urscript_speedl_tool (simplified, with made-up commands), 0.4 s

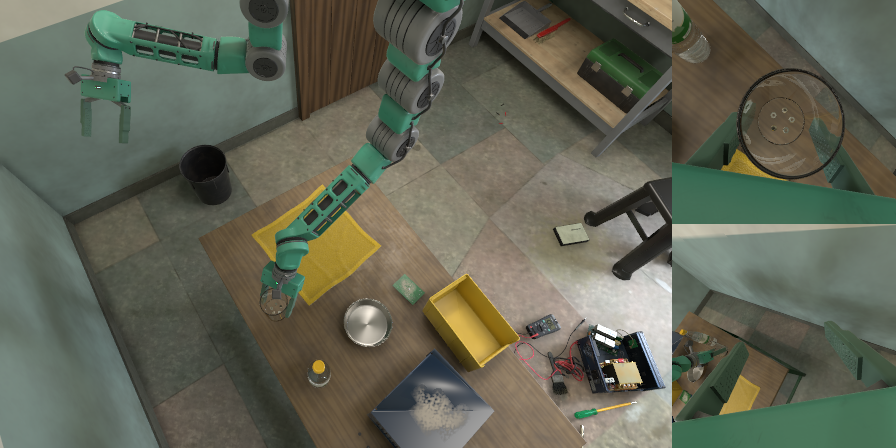R -561 868 691, -13 64 -75, -95 15 29, 104. L -143 1224 352, -23 86 -46, -89 0 45, 75. Base. Camera 2095, 3 89 46, 100 -3 0

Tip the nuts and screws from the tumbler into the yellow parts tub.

right: speedl(in_tool([0.000, 0.000, 0.000, 0.00, 0.00, 0.00]), a=5)
right: rq_move(0)
left: speedl(in_tool([0.048, -0.116, -0.185, 0.00, 0.00, 0.00]), a=5)
left: rq_move(101)
set_base([0.000, 0.000, 0.000])
